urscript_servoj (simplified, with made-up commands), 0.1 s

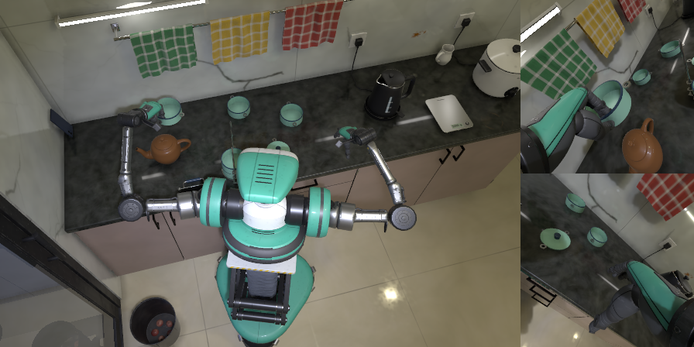R joints 67 98 -23 126 -73 75 -170, 419 -298 1045, 0 1 -100, 90 43 0, 96, tips 15 -12 123, 21 106 124, 4 106 125, -13 107 122, -28 104 102. L joints 90 110 -34 103 118 -81 -11, 382 469 1169, 23 -4 -97, -93 27 -23, 0, tips 15 -38 124, 23 -50 126, 7 -51 125, -10 -43 56, -22 -42 51. Torso joints 161. Base. Camera -648 -70 2518, 52 6 -85, 11 -99 -1
right: servoj([1.1649, 1.7068, -0.3933, 2.2043, -1.2737, 1.3037, -2.9624])
right: rq_move(0)
right: set_thumb([0.015, -0.012, 0.123])
right: set_index([0.021, 0.106, 0.124])
right: set_middle([0.004, 0.106, 0.125])
right: set_ring([-0.013, 0.107, 0.122])
right: set_little([-0.028, 0.104, 0.102])
left: servoj([1.5770, 1.9152, -0.5902, 1.7990, 2.0520, -1.4163, -0.1979])
left: rq_move(255)
left: set_thumb([0.015, -0.038, 0.124])
left: set_index([0.023, -0.050, 0.126])
left: set_middle([0.007, -0.051, 0.125])
left: set_ring([-0.010, -0.043, 0.056])
left: set_little([-0.022, -0.042, 0.051])
set_torso([0.161])
set_base([0.000, 0.000, 0.0000])

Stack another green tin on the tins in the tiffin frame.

right: servoj([1.1653, 1.7077, -0.3935, 2.2042, -1.2730, 1.3028, -2.9628])
left: servoj([1.5813, 1.8418, -0.5177, 1.7998, 2.1220, -1.5073, -0.2303])
left: rq_move(254)
left: set_thumb([0.021, -0.070, 0.107])
left: set_index([0.018, -0.032, 0.117])
left: set_middle([0.004, -0.033, 0.114])
left: set_ring([-0.011, -0.043, 0.056])
